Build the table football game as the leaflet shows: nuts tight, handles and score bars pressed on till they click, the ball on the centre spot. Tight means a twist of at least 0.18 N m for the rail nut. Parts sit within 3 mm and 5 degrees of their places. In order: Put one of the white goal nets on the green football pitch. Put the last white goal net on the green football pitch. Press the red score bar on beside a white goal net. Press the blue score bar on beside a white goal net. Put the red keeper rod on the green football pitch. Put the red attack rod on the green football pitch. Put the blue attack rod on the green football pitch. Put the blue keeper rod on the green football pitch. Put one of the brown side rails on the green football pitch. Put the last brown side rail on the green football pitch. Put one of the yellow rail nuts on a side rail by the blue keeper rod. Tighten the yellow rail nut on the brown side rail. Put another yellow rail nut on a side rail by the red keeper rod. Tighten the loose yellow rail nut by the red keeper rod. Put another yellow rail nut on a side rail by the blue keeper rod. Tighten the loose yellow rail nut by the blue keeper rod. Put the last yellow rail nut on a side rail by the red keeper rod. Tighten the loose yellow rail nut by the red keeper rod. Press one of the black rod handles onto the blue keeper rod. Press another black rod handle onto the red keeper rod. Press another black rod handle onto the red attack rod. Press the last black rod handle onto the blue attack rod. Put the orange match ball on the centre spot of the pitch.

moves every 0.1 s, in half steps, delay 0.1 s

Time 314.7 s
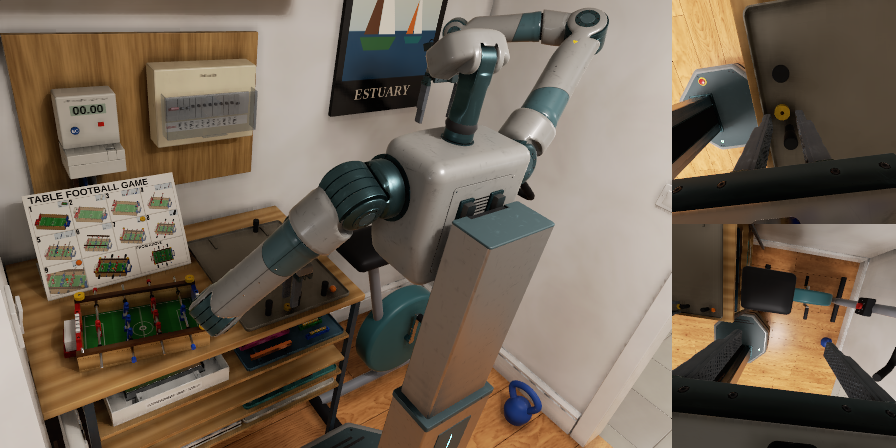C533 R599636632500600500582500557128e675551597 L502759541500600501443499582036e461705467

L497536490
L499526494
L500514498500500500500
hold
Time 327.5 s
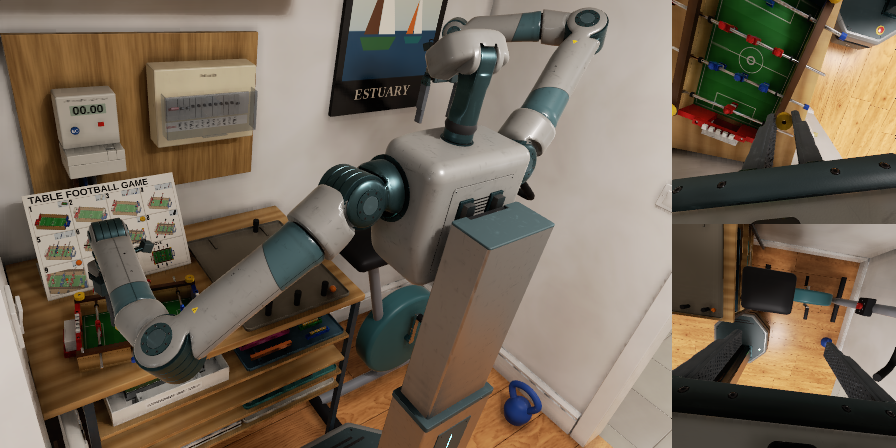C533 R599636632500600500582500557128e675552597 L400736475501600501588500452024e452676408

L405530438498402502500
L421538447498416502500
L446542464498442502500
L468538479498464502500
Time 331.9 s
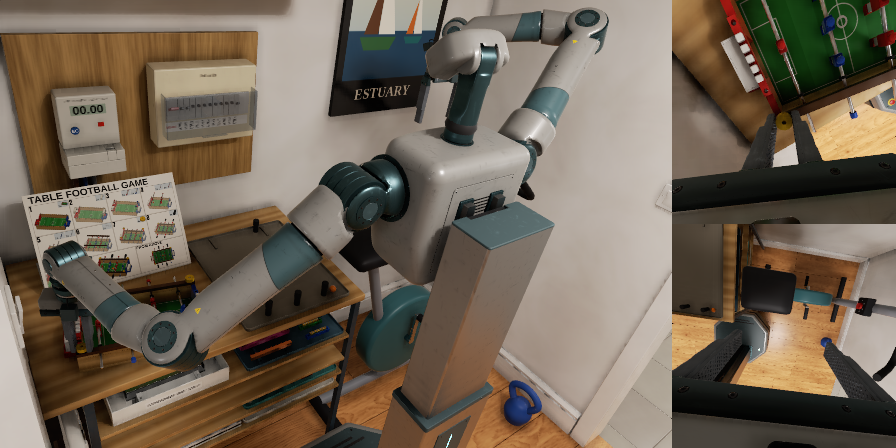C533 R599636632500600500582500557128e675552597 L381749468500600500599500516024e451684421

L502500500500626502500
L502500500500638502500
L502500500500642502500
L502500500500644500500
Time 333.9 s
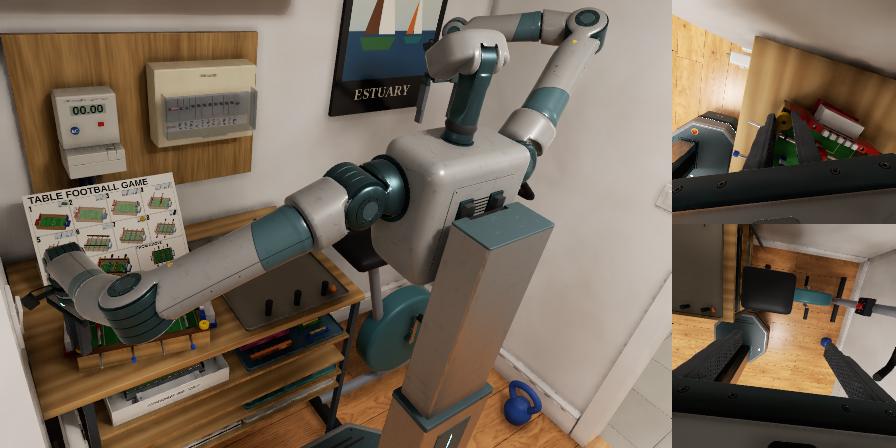C533 R599636632500600500582500557128e675551597 L380749468500600500420500560023e439655411

L502500502502644500500
L502500502502644502500
L502500502502644502500
L502500502502636502500
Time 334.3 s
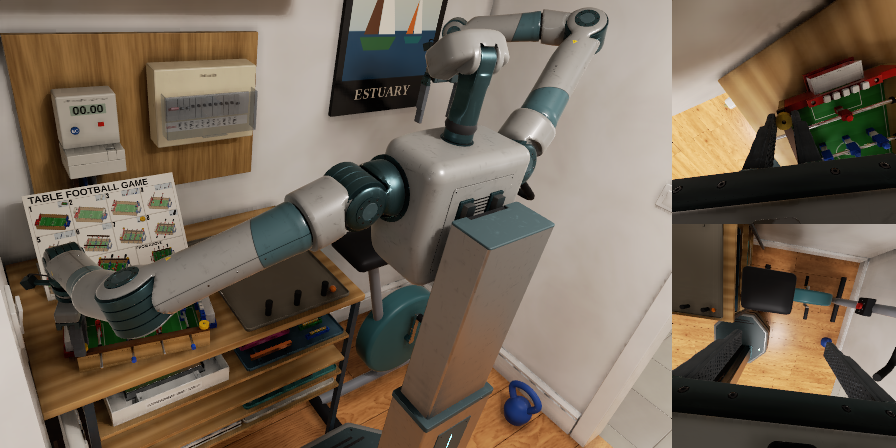C533 R599636632500600500582500557128e675551597 L380749468500600500489500599023e437653411

L504498501502598500500
L504498501502554500500
L504498501500522500500
hold
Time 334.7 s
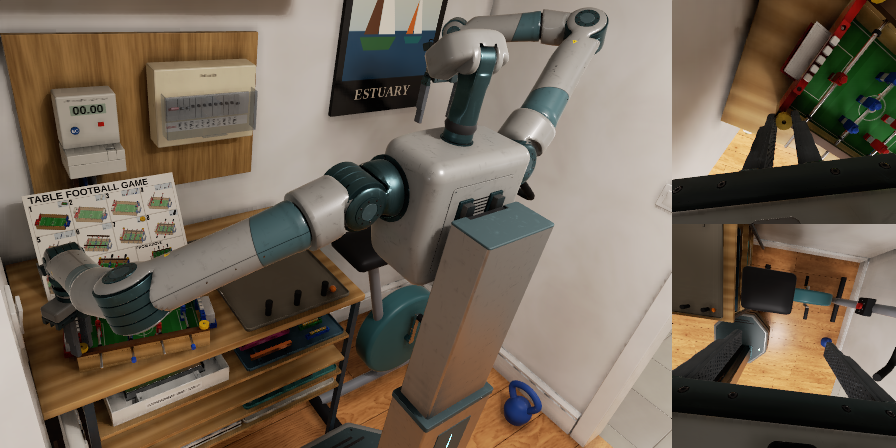C533 R599636632500600500582500557128e675552597 L380749468500600500539500592023e437651411

hold
hold
hold
hold
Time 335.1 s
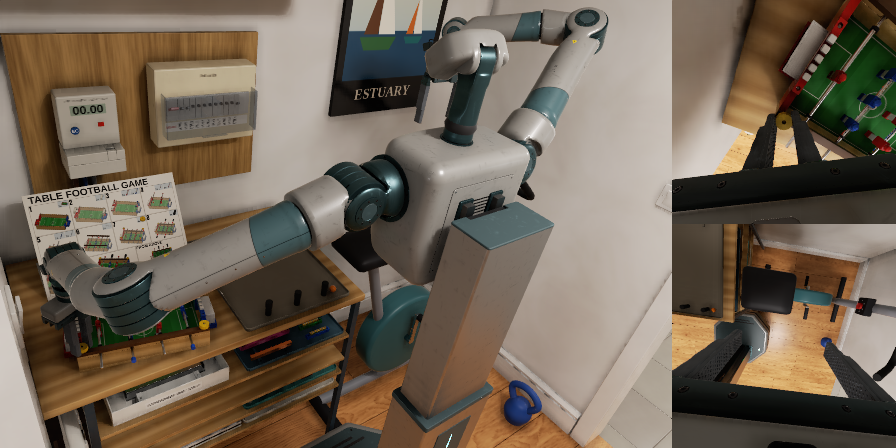C533 R599636632500600500582500557128e675552597 L380749468500600500542500591023e437651411

L504498501502500500514
L504498501502500500512
L502498500
hold
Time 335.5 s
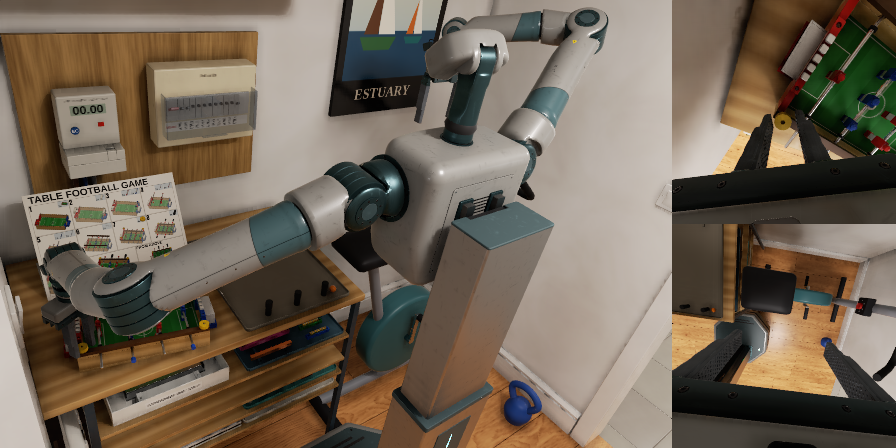C533 R599636632500600500582500557128e675552597 L381749468500600501542499591035e437651411

L502498498500488500500
L502498500500450500500
L502498500500406500500
L502498500500376500500
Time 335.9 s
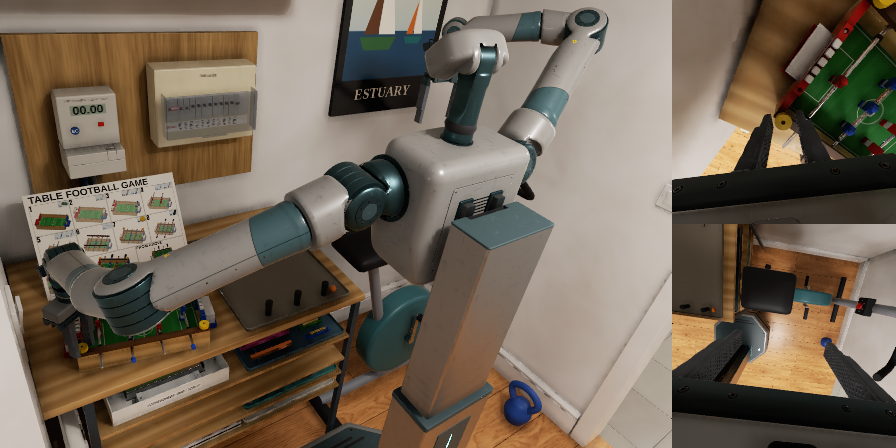C533 R599636632500600500582500557128e675552597 L381749468500600501529499596035e437651411

L502496500500362500500
L502496500500358500500
L504496497500356498500
L504498497500356498500
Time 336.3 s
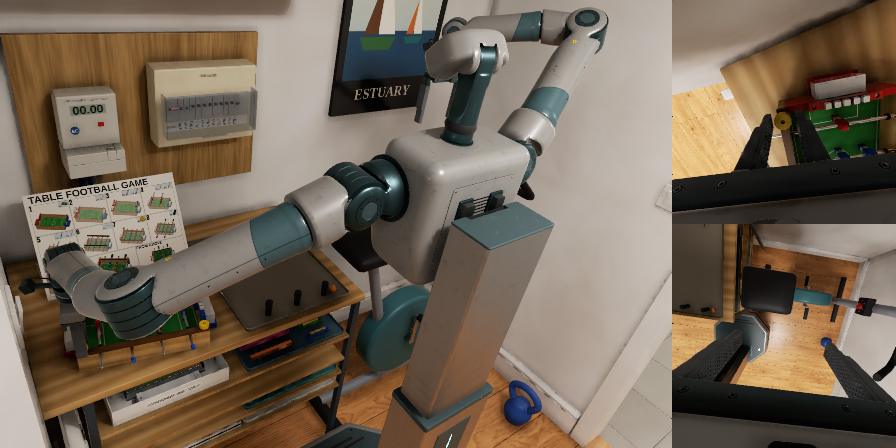C533 R599636632500600500582500557128e675552597 L380749468500600501454499589035e438653411

L504498497500356498500
L502498500498356500500e509528505
L502498500498356500500
L502498500500356500500
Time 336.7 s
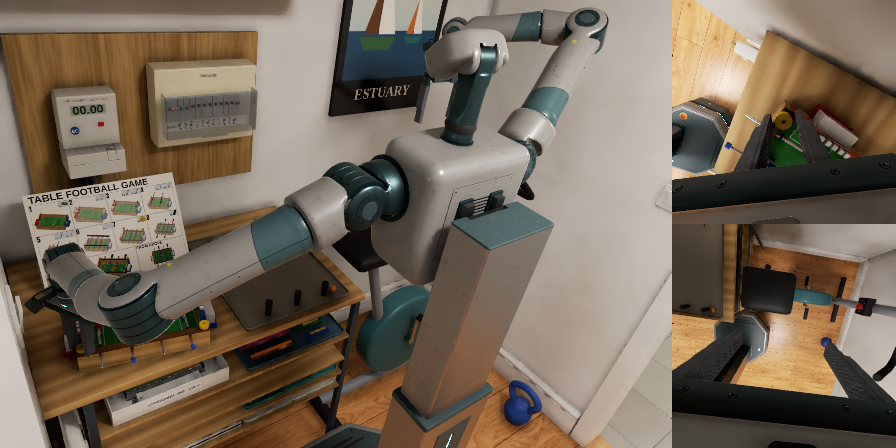C533 R599636632500600500582500557128e675552597 L381749468500600501404500527035e439655411

L502496500500356500500
L504498499500356498500
L502496500500356498500
L502498500500356500500
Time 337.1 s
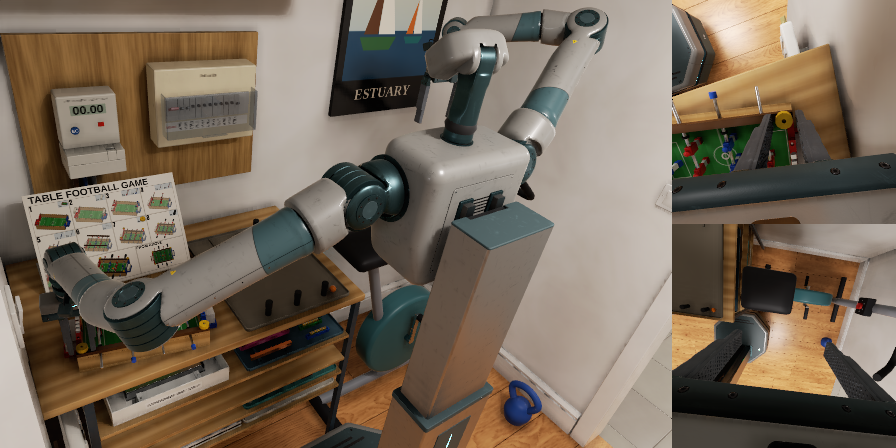C533 R599636632500600500582500557128e675552597 L380749468500600501410500457035e440659411

L502498500500356500500
L504498497500356500500
L504498497500356500500
L504498497500356498500
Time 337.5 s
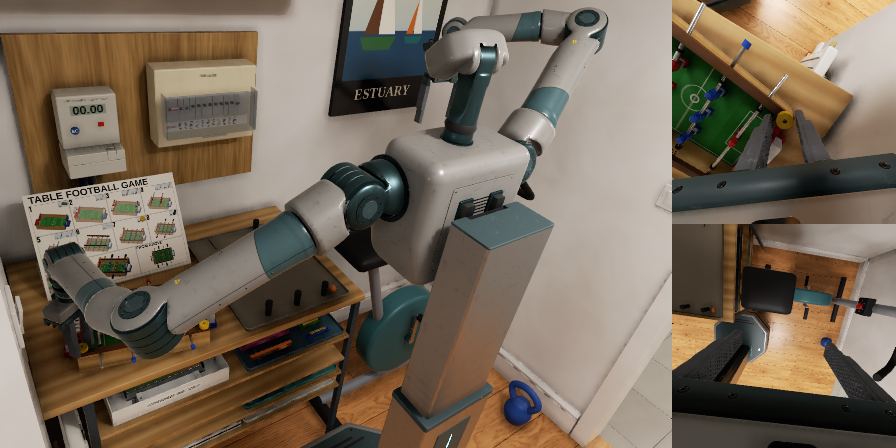C533 R599636632500600500582500557128e675552597 L380749468500600501479501402035e443664412

L502498500500358498500
L502498500500358500500
L502498500500356500500
L502498500500356500500
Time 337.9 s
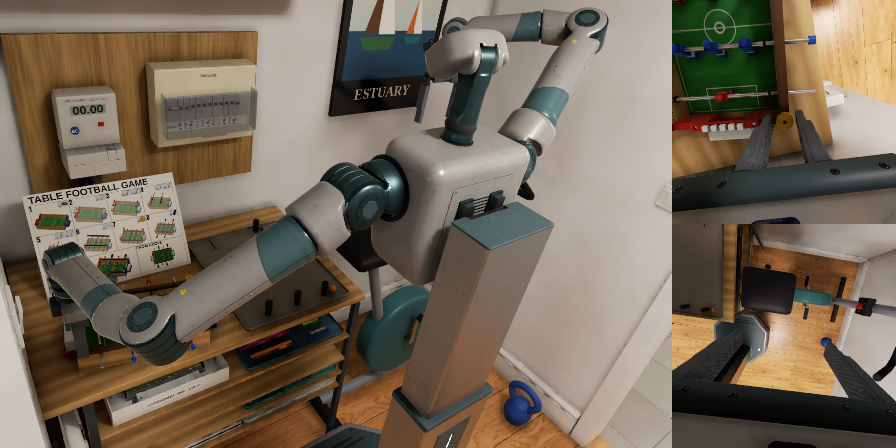C533 R599636632500600500582500557128e675552597 L380749468500600501556500417035e445670413

L502496498500356500500
L504498499500356500500
L504498499500366500500
L504498499500406500500
